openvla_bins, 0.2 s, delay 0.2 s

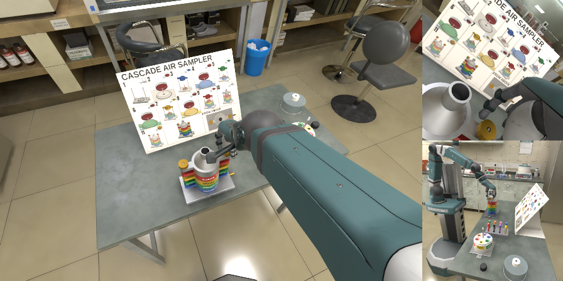R 45 28 548, 0 61 79, -22 -77 60, 10, tips 0 29 124, 30 64 125, 7 44 70. Base. Head 70 52. Camera 1422, 0 -62 -79

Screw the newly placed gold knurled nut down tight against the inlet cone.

128 128 128 128 128 128 0 134 129 128 126 124 127 128 128 128 128 128 128 128 128
